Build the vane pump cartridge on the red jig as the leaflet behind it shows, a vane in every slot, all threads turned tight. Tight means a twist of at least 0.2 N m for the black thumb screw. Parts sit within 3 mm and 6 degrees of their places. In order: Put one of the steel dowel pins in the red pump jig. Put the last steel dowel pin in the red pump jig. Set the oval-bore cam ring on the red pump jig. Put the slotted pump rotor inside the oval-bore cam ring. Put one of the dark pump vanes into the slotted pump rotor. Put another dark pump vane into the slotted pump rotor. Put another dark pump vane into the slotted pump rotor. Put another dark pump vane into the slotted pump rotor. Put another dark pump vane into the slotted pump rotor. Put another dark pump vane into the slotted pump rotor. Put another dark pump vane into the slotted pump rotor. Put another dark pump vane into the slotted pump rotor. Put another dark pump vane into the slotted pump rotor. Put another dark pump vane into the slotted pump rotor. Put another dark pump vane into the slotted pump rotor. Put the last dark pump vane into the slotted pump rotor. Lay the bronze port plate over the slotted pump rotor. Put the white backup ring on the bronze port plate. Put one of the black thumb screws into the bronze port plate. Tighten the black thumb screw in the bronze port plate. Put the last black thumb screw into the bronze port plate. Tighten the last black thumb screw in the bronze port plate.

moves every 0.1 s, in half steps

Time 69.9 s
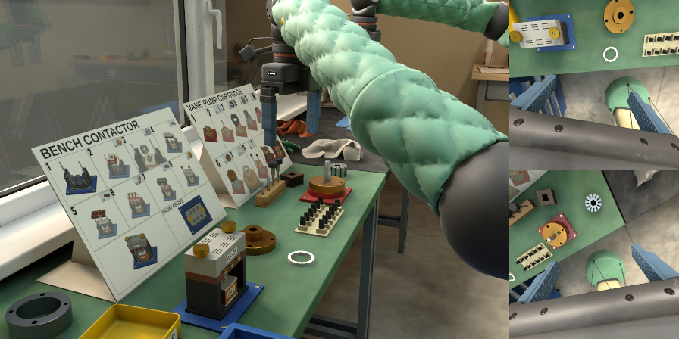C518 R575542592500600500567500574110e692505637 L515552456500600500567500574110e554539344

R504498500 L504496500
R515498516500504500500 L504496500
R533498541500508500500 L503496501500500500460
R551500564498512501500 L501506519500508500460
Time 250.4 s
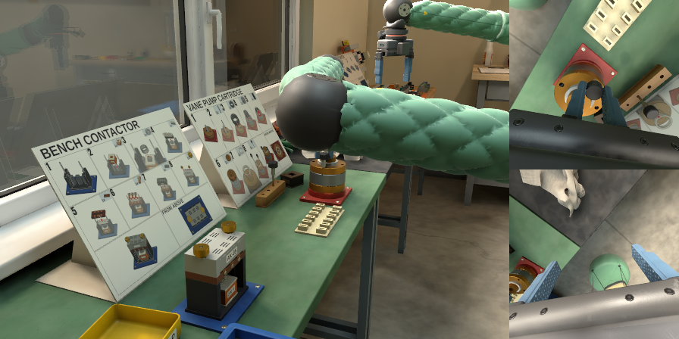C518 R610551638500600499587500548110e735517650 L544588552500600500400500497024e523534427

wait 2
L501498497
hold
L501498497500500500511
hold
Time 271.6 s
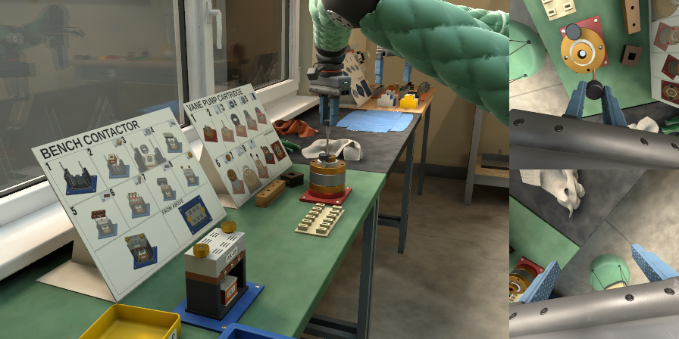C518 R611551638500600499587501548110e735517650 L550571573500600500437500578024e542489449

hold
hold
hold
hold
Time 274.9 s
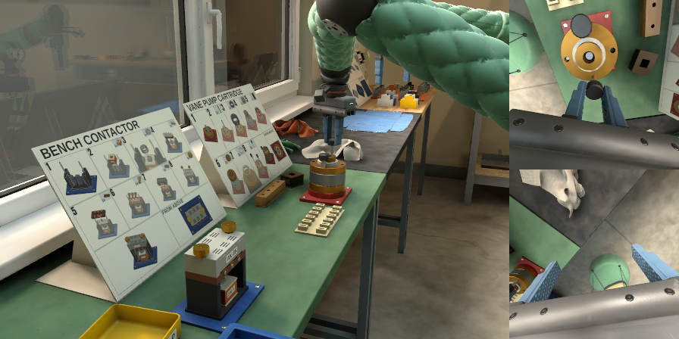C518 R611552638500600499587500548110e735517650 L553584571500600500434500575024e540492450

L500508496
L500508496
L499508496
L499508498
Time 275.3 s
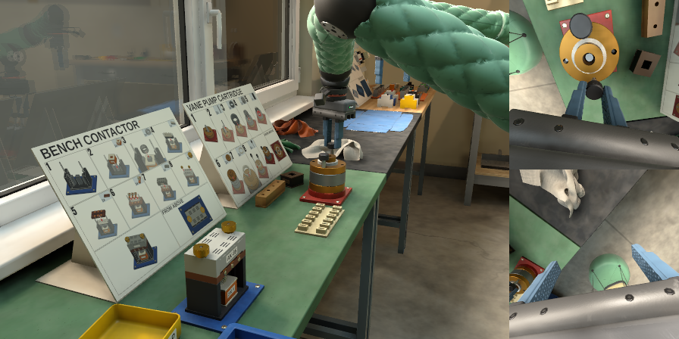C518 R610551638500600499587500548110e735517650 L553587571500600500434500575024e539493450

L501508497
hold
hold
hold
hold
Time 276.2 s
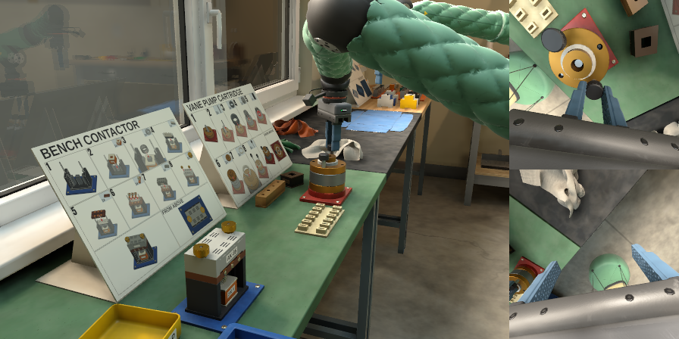C518 R610552638500600499587500548110e735517650 L553588571500600500481500598024e536499449

L501498497499614498500e479546506
L502498499499614498500
L500498500500612500500e481544507
L500498500500612500500
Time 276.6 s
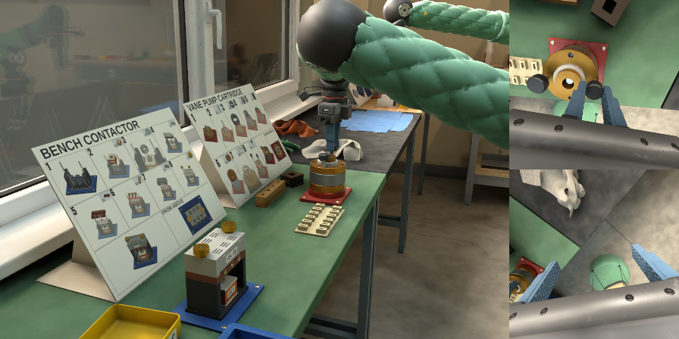C518 R610551638500600499587500548110e735517650 L553588571500600500561500579024e532507448

L500498500500610500500e485540510
L500498500500610500500e487536510
L502498499500610500500
L502498499500610500500e489534511
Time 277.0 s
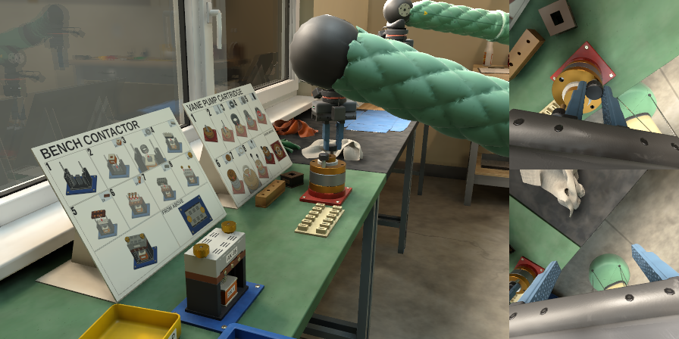C518 R610551638500600499587500548110e735517650 L553588571500600500600500508024e529514448

L502498499499612498500
L502498499500612500500e489536511
L502498499500614500500e491532510
L502498499499610498500
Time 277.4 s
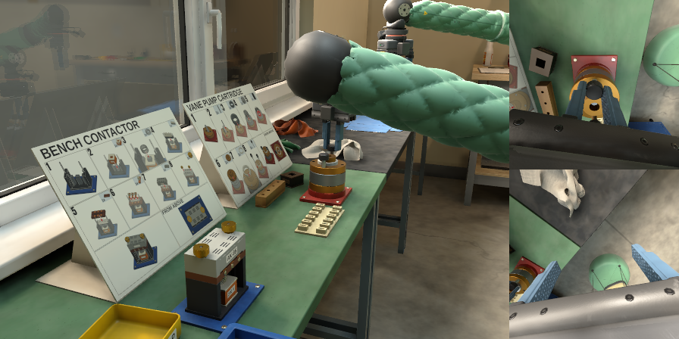C518 R610551638500600499587500548110e735517650 L552588571499600500572500431024e527519448

L502498499499610498500e492532512
L502498499500612500500
L502498499500610500500e493528509
L502498499499610498500
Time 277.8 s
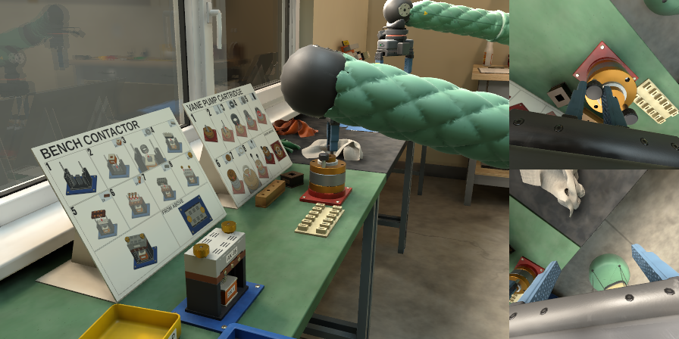C518 R610551638500600499587500548110e735517650 L552588571499600500498500400024e526525447

L502498499499612498500e494530511
L502498499500612500500
L502498499500612500500e494528513
L502498499500610500500
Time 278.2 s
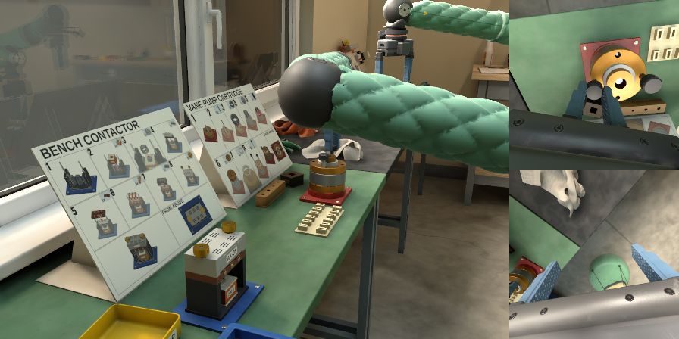C518 R610551638500600499587500548110e735517650 L552588571500600500424500435024e524529448

L502498499500612500500e496524510
L501498497500602500500
L501498497500564500500
L501498497500522500500
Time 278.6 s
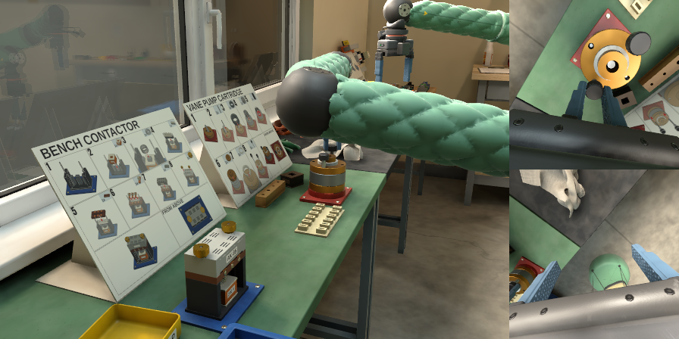C518 R610552638500600499587500548110e735517650 L553588571500600500400500498024e524533448

L501498497500504500500
hold
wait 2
L501498497500500500511
hold
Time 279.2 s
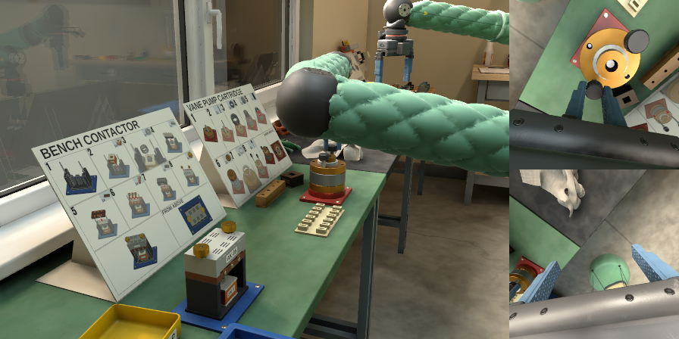C518 R610551638500600499587500548110e735517650 L553588571500600500400500500024e524533448

hold
hold
L501496497500474500500e502496510
L501496497500430500500
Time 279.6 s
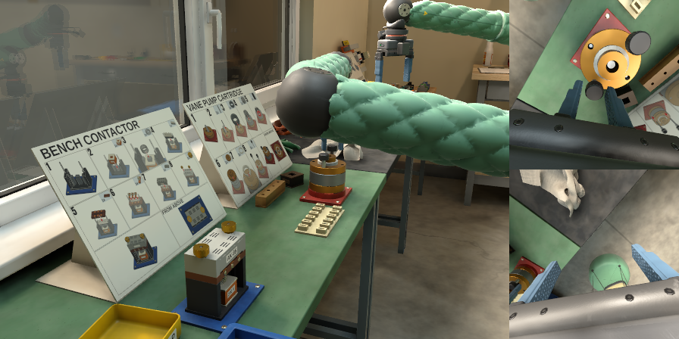C518 R610552638500600499587500548110e735517650 L553588571500600500400500492035e524532448

L501496497500402500500e504490509
L499498498500392500500
L499496498500390500500e504488511
L501498497500390500500e506480509
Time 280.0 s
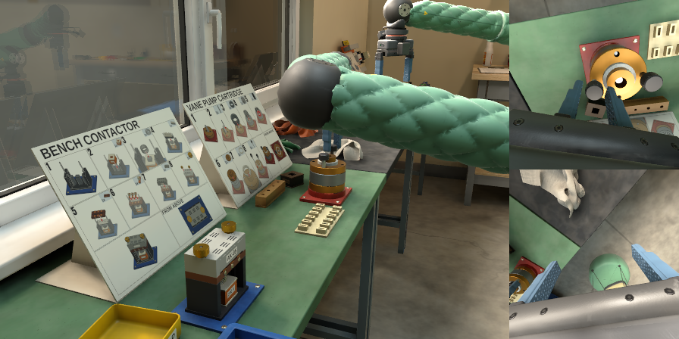C518 R610551638500600499587500548110e735517650 L553588571500600500436500424035e525529448

L501496497500390500500
L501496497501388502500e504488511
L501498497500392500500e505488513
L501496497500392500500
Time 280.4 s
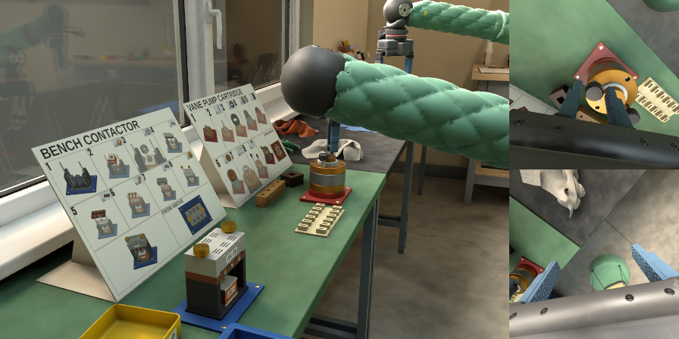C518 R610551638500600499587500548110e735517650 L553588571500600500513500401035e526524448

L499498498500390500500e506484510
L499498498500390500500
L501496497500390500500e507482512
L501496497500388500500
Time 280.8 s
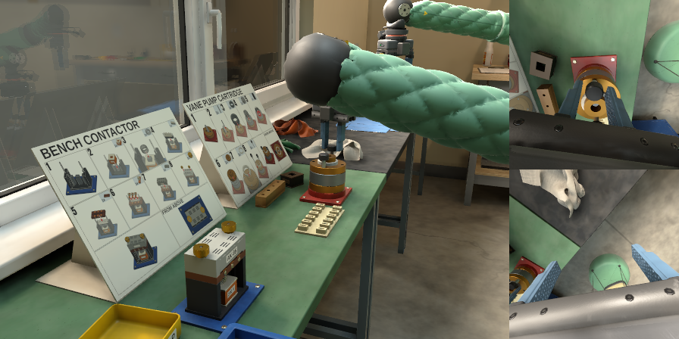C518 R610551638500600499587500548110e735517650 L553588571500600499582500443035e527519448

L501496497500390500500e509478512
L501498497500388500500
L501498497500390500500e509480512
L501496497500392500500
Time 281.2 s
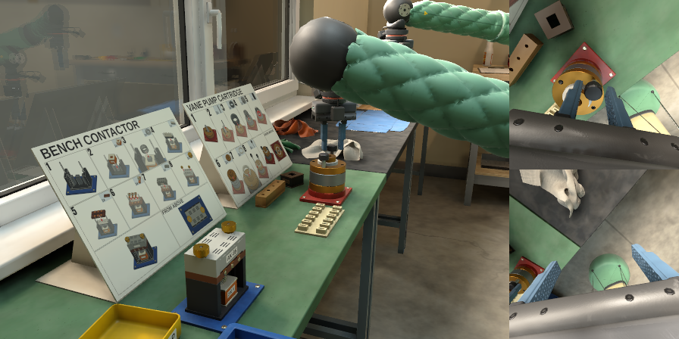C518 R610552638500600499587500548110e735517650 L553588571500600500597500523035e530513448

L501496497500388500500e510478513
L499498498500390500500
L499496496500390500500e512476515
L500496496501392502500
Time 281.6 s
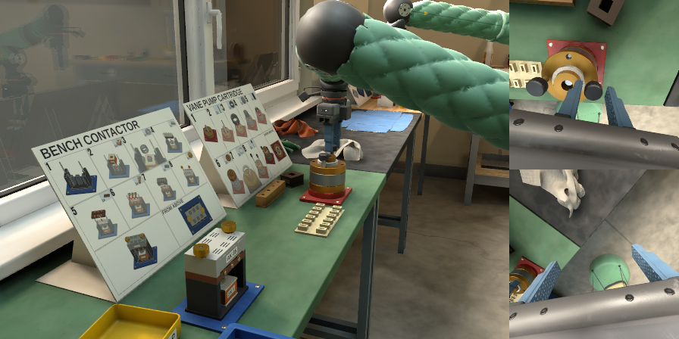C518 R610552638500600499587500548110e735517650 L553588571501600500547500588035e532506449

L501496497500390500500e515474516
L501498497500388500500
L499498498500414500500e513480516
L501498497500460500500
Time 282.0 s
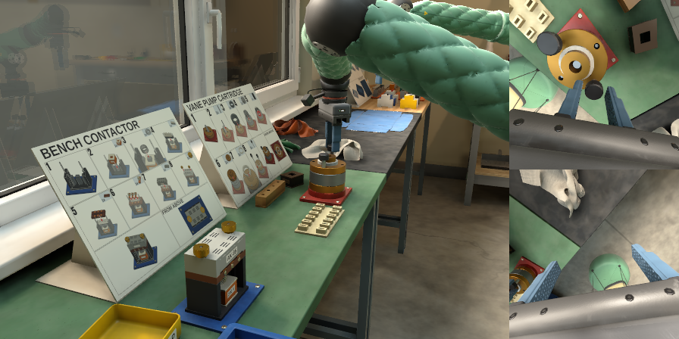C518 R611552638500600499587500548110e735517650 L553588571500600500473500596035e536499450

hold
L501496497
L499496498502500499465
hold
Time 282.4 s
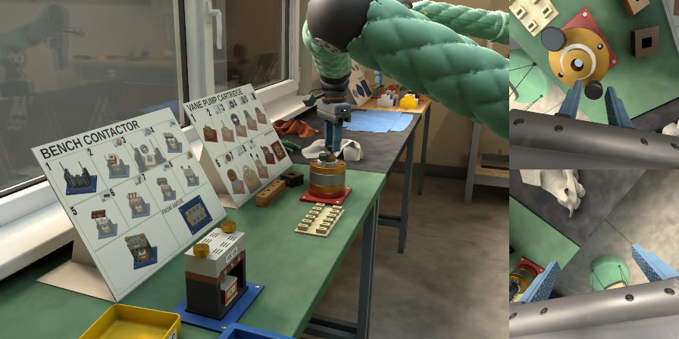C518 R610552638500600499587500548110e735517650 L553588571501600500469500595035e536499450

hold
hold
hold
hold
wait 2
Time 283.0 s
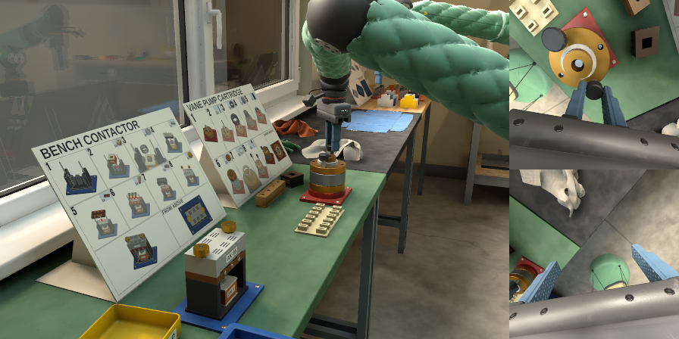C518 R610551638500600499587500548110e735517650 L553588571501600500469500595024e536499449

L501498497501546502500
L501498497501594502500e480542510
L502498499500610500500e480542510
L502498499500610500500
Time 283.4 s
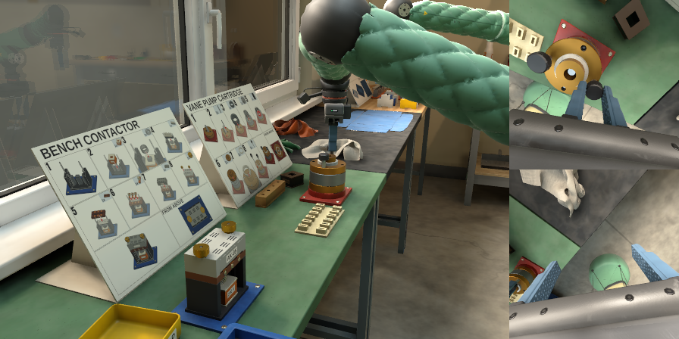C518 R610551638500600499587500548110e735517650 L553588571500600500524500597024e533504449

L502498499500610500500e482544509
L502498499500610500500e487536510
L502498499500612500500
L502498499500614500500e487538510
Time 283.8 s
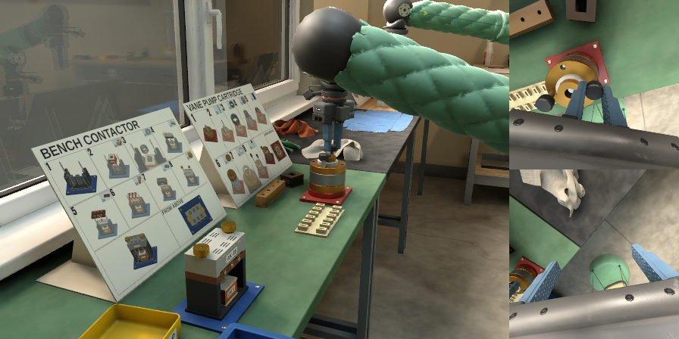C518 R610551638500600499587500548110e735517650 L553588571500600500588500547024e530511448

L502498499500610500500
L502498499500610500500e487538511
L502498499500612500500e489534511
L502498499500614500500
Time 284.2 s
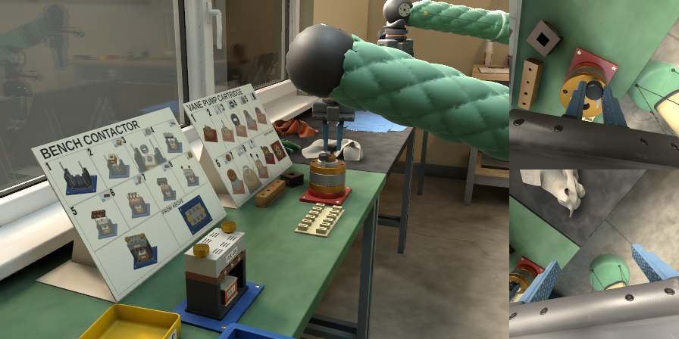C518 R610551638500600499587500548110e735517650 L553588571500600500594500467024e528517448

L502498499500612500500e491532510
L502498499500612500500
L502498499500612500500e492532512
L502498499500610500500
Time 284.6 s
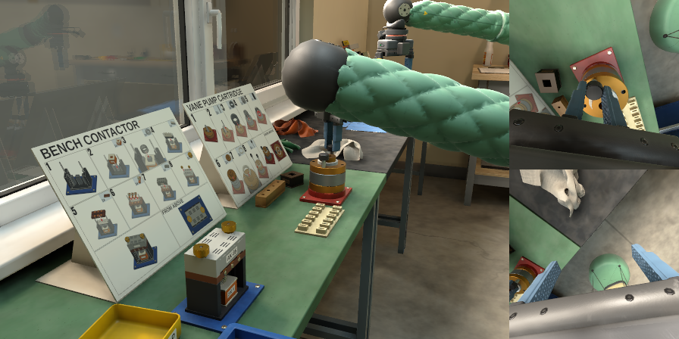C518 R610551638500600499587500548110e735517650 L552588571499600500539500408024e526523447

L502498499500612500500e494530511
L502498499499612498500
L502498499500612500500e494528511
L502498499500610500500
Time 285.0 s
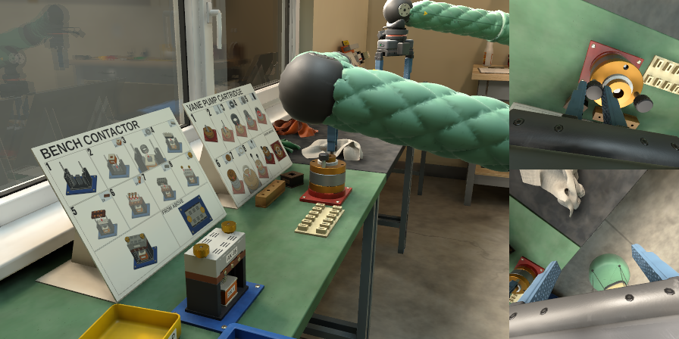C518 R610551638500600499587500548110e735517650 L552588571500600500458500409024e525527447

L502498499500612500500e496524510
L502498499500612500500
L502498499500610500500e496524512
L502498499500604500500
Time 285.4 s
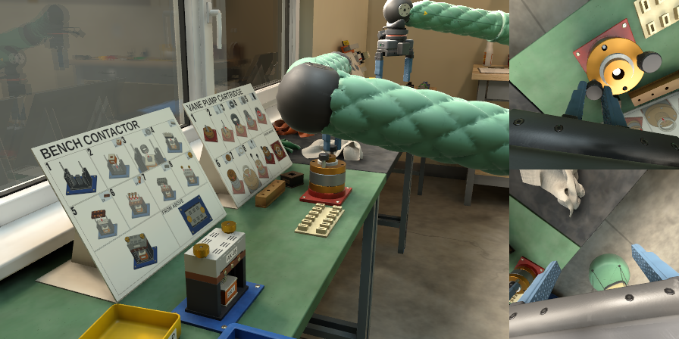C518 R610551638500600499587500548110e735517650 L553588571500600500404500472024e524531448

L502498499500564500500
hold
hold
L501498497500500500500
hold
